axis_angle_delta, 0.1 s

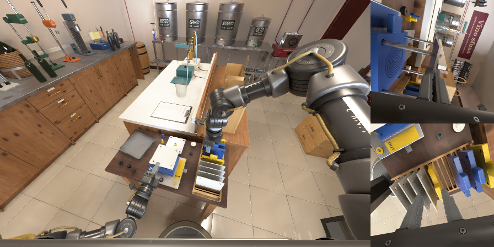R 489 -124 1071, 0 0 -100, 89 -45 0, 34. L 445 154 960, 96 -27 -7, 7 -2 100, 3. Base. Head 0 46. Camera 131 0 1617, 70 0 -72, 0 -100 0

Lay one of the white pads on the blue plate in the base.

right position: -0.3 -2.1 -2.6; rotation: 0.00 0.00 1.00 10.5
left position: 0.0 0.0 -0.6; rotation: -0.43 0.90 -0.02 0.4; gripper: 0.0
base: 0.0 0.0 0.0
head: -0.1 0.0
